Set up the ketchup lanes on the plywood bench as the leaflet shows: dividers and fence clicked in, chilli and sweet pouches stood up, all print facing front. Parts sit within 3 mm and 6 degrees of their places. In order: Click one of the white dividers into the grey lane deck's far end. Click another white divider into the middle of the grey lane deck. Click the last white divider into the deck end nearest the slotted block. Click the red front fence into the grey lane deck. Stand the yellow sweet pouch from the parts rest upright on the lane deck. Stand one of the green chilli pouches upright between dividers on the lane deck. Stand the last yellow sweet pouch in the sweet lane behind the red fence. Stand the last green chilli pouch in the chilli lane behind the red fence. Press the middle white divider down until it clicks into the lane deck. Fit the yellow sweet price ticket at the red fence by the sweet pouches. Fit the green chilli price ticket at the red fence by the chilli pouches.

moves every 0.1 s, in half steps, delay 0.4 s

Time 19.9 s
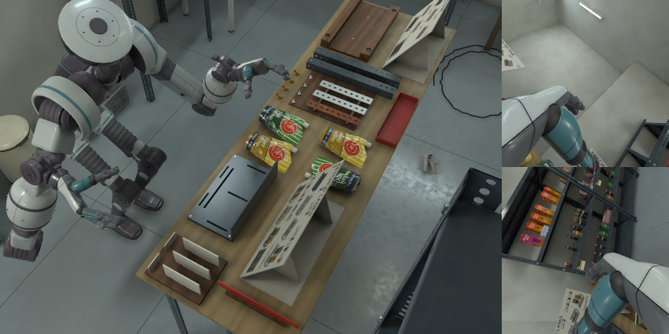C554 R402794440599495511512537408119t521486652i530630654m506630655e296891452 L512805564529487405414540469119t521513652i530370654m506370654e444924656

hold
R500498500 L500496500
R498490501e491488501 L500490500e493498483
R498480501e484476501 L498480501e487492470
R498472501e482466502 L498472501e484484470
R498466501e485460503 L498464501e487474473
R498456501e487452502 L500458500e487466473
R500450500e484444498 L500450500e489460473
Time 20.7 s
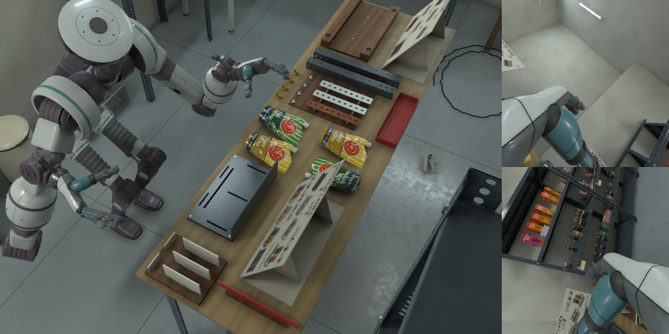C554 R402794440599495511512537408119t521486652i530630654m506630655e296890452 L512805564529487405414540469119t521513652i530370654m506370654e444924655

R500444500e485438496 L500444500e495456472
R500440500e487436492 L498440501499500498500e500454471
R500448500500500500500e489444495 L500446500e499456477
R500454500e492452498 L500454500e496460483
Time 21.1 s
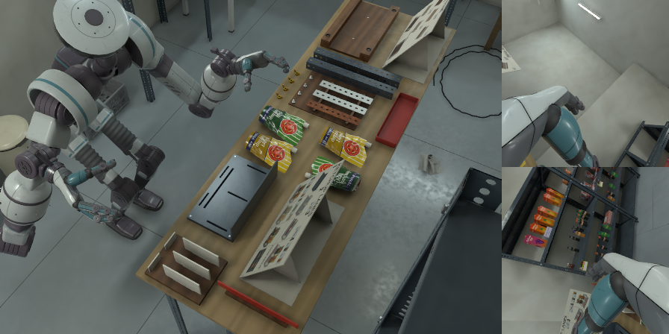C554 R402785441599495511512537408119t521486652i530630654m506630655e293881452 L511796564528487405414540469119t521513652i530370654m506370654e442918649

R500460500e494458502 L500460500e494460487
R500456500e496456501 L500456500e496460486
R500458500e496458501 L500456500e494460487
R500454500499500498500e496454501 L500454500e496458486
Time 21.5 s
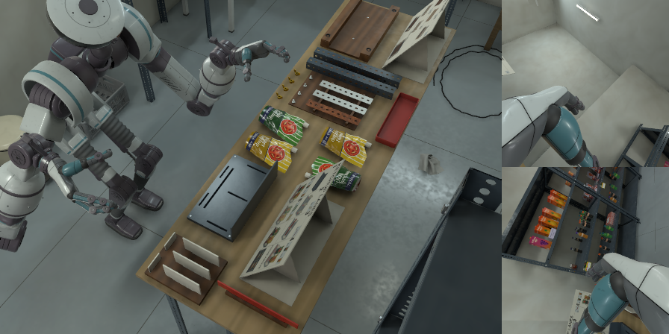C554 R402774441599495511513537408119t521486652i530630654m506630655e290868451 L511784564528487405414540469119t521513652i530370654m506370654e441909644

R500456500e494456502 L500458500e494458487
R498456501e496456501 L500456500e493458490
R498454501e497452499 L498454501e495456489
R498454501e497452499 L498454501e495456489
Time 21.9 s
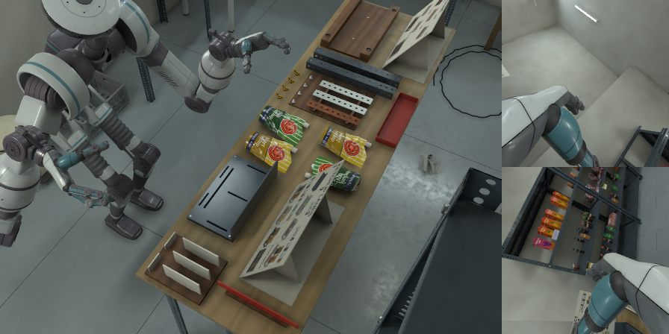C554 R402765441599495511513537408119t521486652i530630654m506630655e289859451 L511775564528487405414540469119t521513652i530370654m506370654e440901641

R499456498e496454501 L498456501e493456490
R499458498e497458502 L500458500e490458492
R498454501e497454502 L500452500e491454489
R498452501e497450502 L500450500e491450489
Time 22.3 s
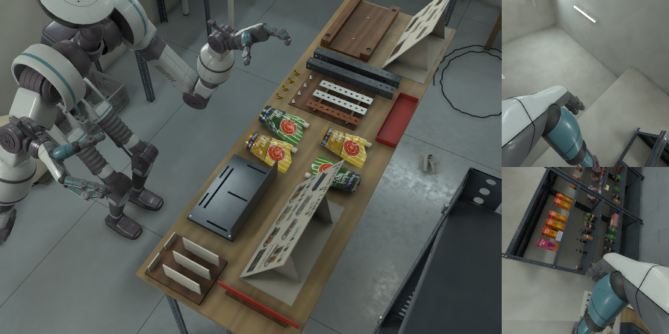C554 R402757441599494512513536408119t521486652i530630654m506630655e288850451 L511767564528486405414540469119t521513652i530370654m506370654e439892639

R498450501e495450503 L498448501e489450491
R498452501e495452503 L498452501e486450493
R498454501e494452506 L497452499499500498500e484450494
R500456500e493454507 L499454498e482452495
